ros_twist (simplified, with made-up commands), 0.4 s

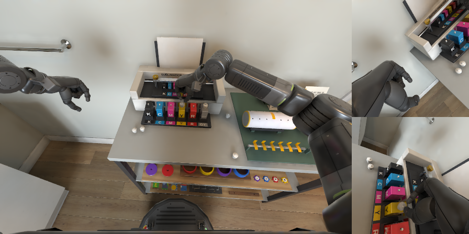R 527 -30 133, 2 2 -100, 55 83 3, 1, tips 15 35 124, 16 58 125, 6 43 69, -10 42 60, -22 40 55. L 442 343 191, 0 -1 -100, -96 27 0, 21, tips 15 -22 124, 15 -72 126, 7 -44 74, -10 -40 66, -21 -39 59. Base. Head 0 50. Camera 81 2 564, 62 0 -78, 0 -100 0

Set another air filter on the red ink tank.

right_twist: {linear: {x: 0.003, y: -0.181, z: 0.030}, angular: {x: -0.02, y: 0.01, z: -0.65}}
right_gripper: {position: 0.018}
right_thumb: {thumb_x: 0.000, thumb_y: -0.005, thumb_z: 0.001}
right_index: {index_x: 0.000, index_y: 0.008, index_z: 0.001}
right_middle: {middle_x: 0.000, middle_y: -0.001, middle_z: 0.003}
right_ring: {ring_x: 0.000, ring_y: -0.004, ring_z: 0.009}
right_little: {little_x: -0.001, little_y: 0.000, little_z: 0.004}
left_twist: {linear: {x: -0.002, y: -0.001, z: 0.001}, angular: {x: 0.00, y: 0.00, z: 0.00}}
left_gripper: {position: 0.021}
left_thumb: {thumb_x: 0.000, thumb_y: 0.000, thumb_z: 0.000}
left_index: {index_x: 0.000, index_y: 0.000, index_z: 0.000}
left_middle: {middle_x: 0.000, middle_y: 0.000, middle_z: 0.000}
left_ring: {ring_x: 0.000, ring_y: 0.000, ring_z: 0.000}
left_little: {little_x: 0.000, little_y: 0.000, little_z: 0.000}
cmd_vel: {linear: {x: 0.000, y: 0.000}, angular: {z: 0.000}}
head: {pan: 0.00, tilt: 0.00}
